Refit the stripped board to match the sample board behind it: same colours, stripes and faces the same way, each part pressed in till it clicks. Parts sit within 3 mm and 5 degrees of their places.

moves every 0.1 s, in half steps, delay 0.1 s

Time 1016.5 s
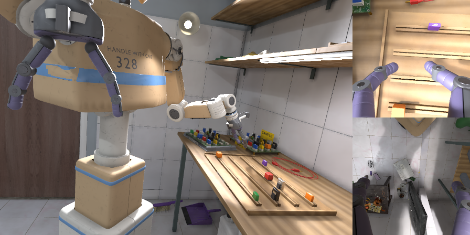C511 R463517334500600500598500518126t500426646i500574647e415441311 L594575507550586514525501403041t500529646i500471646e512543518

L532498395498506498500
L532498393498506498500
L532498395498506500500
L532498395498506500500
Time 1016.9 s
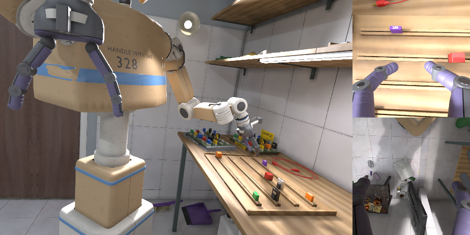C511 R464517334500600500598500518126t500426646i500574647e415441311 L601576484550586512522501402041t500529646i500471646e525540512

L532500393
L532502395498504498500
L532500397498506498500
L526500413498506500500
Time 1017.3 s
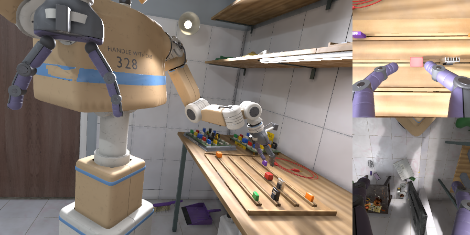C511 R463517334500600500598500518126t500426646i500574647e415441311 L608577462550586510519501402041t500529646i500471646e531538493

L521500430
L515500452500504498500
L509498472
L504498488
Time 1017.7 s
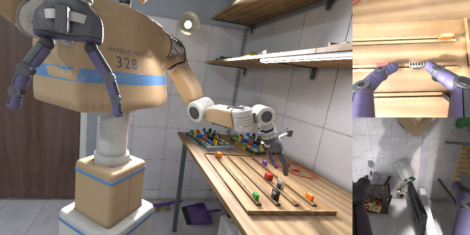C511 R463517334500600500598500518126t500426646i500574647e415441311 L613578446550586509516501401041t500529646i500471646e533534477

hold
hold
hold
hold
hold
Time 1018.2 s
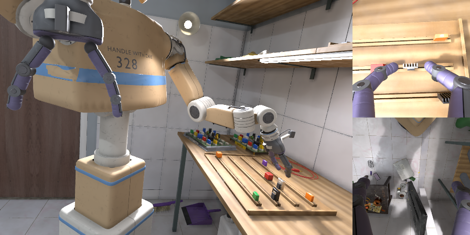C511 R463517334500600500598500518126t500426646i500574647e415441311 L613578444551586508515500401041t500529646i500471646e533533475

L500498506
L500498508
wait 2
L500498504t500499500i500501500
L500508502t500497499i500504499
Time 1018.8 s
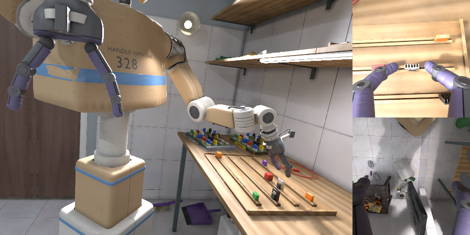C511 R463517334500600500598500518126t500426646i500574647e415441311 L614578445551586508515500401041t500529646i500471646e533533476

L498520502t500492498i500511497
L498534502t500497499i500504499
L498542502t500501501i500498501
L498536500
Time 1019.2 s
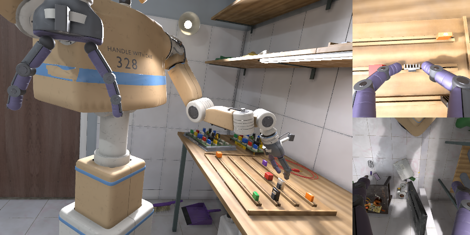C511 R463517334500600500598500518126t500426646i500574647e415441311 L614583445551586508515501401029t500524645i500478645e531534474

L498524502
L498510502
hold
hold
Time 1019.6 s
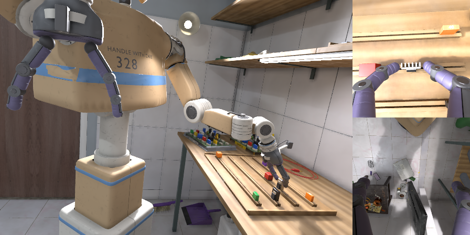C511 R463517334500600500598500518126t500426646i500574647e415441311 L614589444551586508515501401037t500527646i500474646e529535473

Lt500495500i500505500
hold
Lt500495500i500505500
Lt500495500i500505500
Lt500499500i500501500
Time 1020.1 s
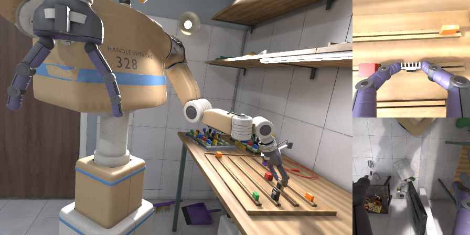C511 R463517334500600500598500518126t500426646i500574647e415441311 L614589444551586508515500401028t500522646i500478647e529535473

Lt500490496i500515495
Lt500481492i500528488
Lt500474488i500537481
L498496502t500476489
L498484502t500475489i500536481
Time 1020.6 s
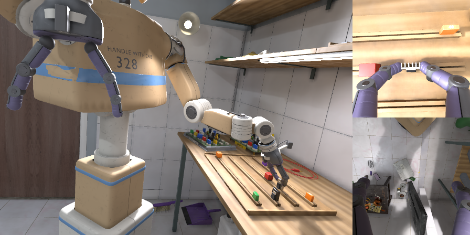C511 R463517334500600500598500518126t500426646i500574647e415441311 L614589444551586508515500401024t500520645i500480646e529535473

L498470504
L500448506
L498432508e528488519
L494436520500498500500e531490531
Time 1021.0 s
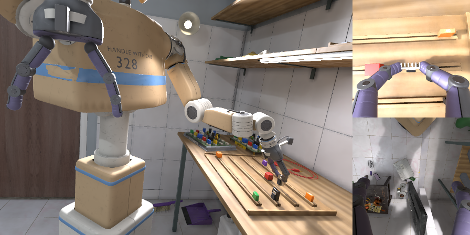C511 R463517334500600500598500518126t500426646i500574647e415441311 L614583445551586508515500401023t500519645i500480646e530534474

L491450538e527496543
L483470566500496502500
L478484590500494502500
L474492605500494502500
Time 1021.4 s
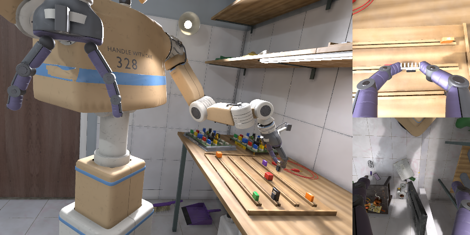C511 R463517334500600500598500518126t500426646i500574647e415441311 L612573452551585509516500401023t500519645i500480646e535534484

L472494609500494502500
L474494607500494500500e478508592
L474492609500492500500e468508587
L472494611
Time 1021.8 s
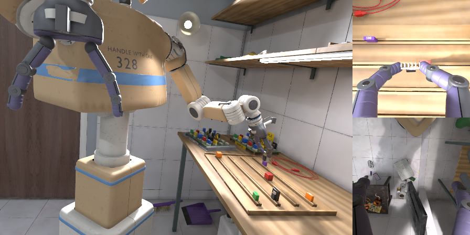C511 R463517334500600500598500518126t500426646i500574647e415441311 L606572473551586510520499402023t500519645i500480646e533536505

L474494607502494502500
L474496607502492500500e451514543
L474496607502492500500e445518527
L474498607502494500500e444520509
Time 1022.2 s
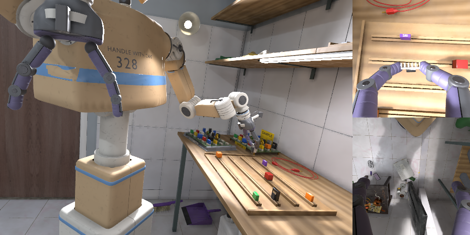C511 R463517334500600500598500518126t500426646i500574647e415441311 L601571496550586512524499403023t500519645i500480646e523539518

L474498607502494500500
L474500607500492500500
L474500607502492500500
L474502609502492500500
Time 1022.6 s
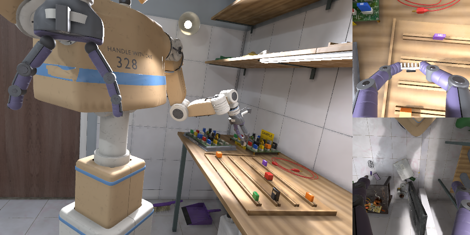C511 R463517334500600500598500518126t500426646i500574647e415441311 L596570518550586514528499404023t500519645i500480646e512543517

L474502611502492500500
L474504607
L472504609502494502500
L472506607502492502500
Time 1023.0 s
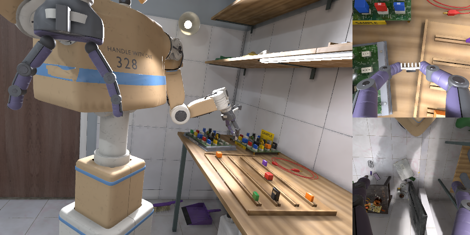C511 R463517334500600500598500518126t500426646i500574647e415441311 L590571541549585516532499405023t500519645i500480646e512546507

L472504607502492500500
L472506605502492500500
L474506599502494502500
L478504588502494502500
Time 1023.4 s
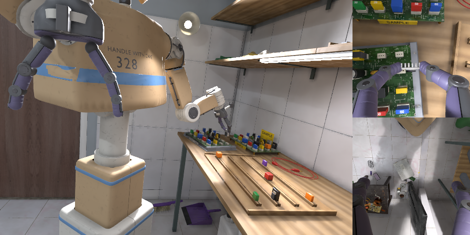C511 R463517334500600500598500518126t500426646i500574647e415441311 L585572563549585518537499407023t500519645i500480646e522542505

L481502570
L487502548
L491500530500498500500
hold
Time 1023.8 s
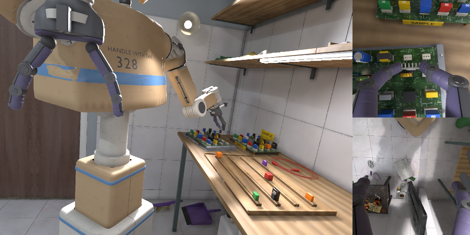C511 R464517335500600500598500518126t500426646i500574647e415441311 L581573578547586520539500408023t500519645i500480646e529538510

L498496504
hold
hold
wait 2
L496498498
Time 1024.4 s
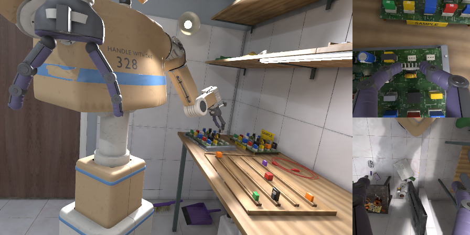C511 R464517334500600500598500518126t500426646i500574647e415441311 L580573580547586520540500408023t500519645i500480646e530537511

L496498496
hold
hold
hold
L508498504
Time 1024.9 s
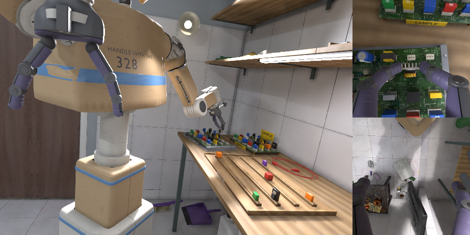C511 R464517334500600500598500518126t500426646i500574647e415441311 L580573579547586520540500408023t500519645i500480646e530537511

L518502508
L526508513
L530518513502498500500
L522530510
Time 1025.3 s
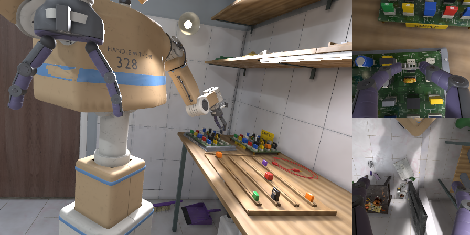C511 R464517334500600500598500518126t500426646i500574647e415441311 L584574581547586520540499408023t500519645i500480646e533535511

L508540504
L500536500
L498522498
L498516498500500500500
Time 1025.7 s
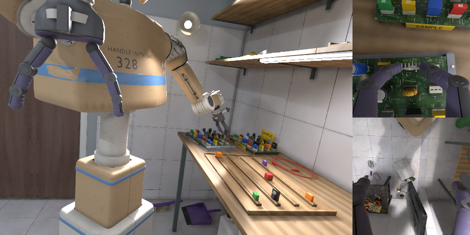C511 R464517334500600500598500518126t500426646i500574647e415441311 L587582582547586521540500408023t500519645i500480646e538532509

L498514500
L498518500
L500522500
L500522500
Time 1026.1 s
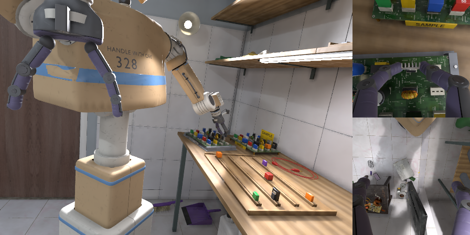C511 R463517334500600500598500518126t500426646i500574647e415441311 L587585582547585521540500408023t500519645i500480646e539531509

L500520500
hold
hold
L494496498
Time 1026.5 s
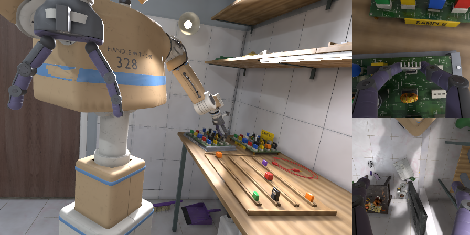C511 R464517334500600500598500518126t500426646i500574647e415441311 L588587583547586521540500408023t500520645i500480646e539531509

L494490498
L498490498
L498490500
hold
